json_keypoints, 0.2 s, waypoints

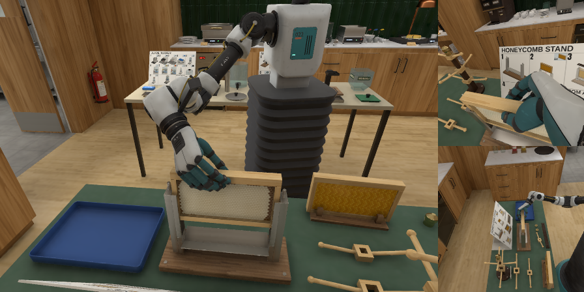R 576 -351 269, 14 73 -67, 98 -18 0, 19, tips 15 30 124, 20 64 126, 4 64 125, -13 56 121, -28 58 109. Base. Camera 1013 -397 599, -86 7 -50, 9 100 -2
{"arm": {"points": [559.8, -438.4, 349.1, 557.0, -347.0, 268.9, 595.5, -354.2, 268.9], "thumb": [14.7, 29.8, 124.3], "index": [20.0, 63.8, 126.4], "middle": [4.3, 64.2, 125.3], "ring": [-13.0, 56.1, 121.2], "little": [-28.0, 58.1, 109.2]}, "base": [0.0, 0.0, 0.000]}

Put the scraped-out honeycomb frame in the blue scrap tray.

{"arm": {"points": [560.2, -438.0, 398.6, 563.5, -349.1, 317.1, 588.3, -353.6, 317.1], "thumb": [18.3, 57.2, 113.5], "index": [19.7, 43.6, 119.4], "middle": [4.6, 56.4, 122.1], "ring": [-12.5, 52.7, 119.8], "little": [-27.8, 58.8, 109.2]}, "base": [0.1, 0.8, 0.000]}
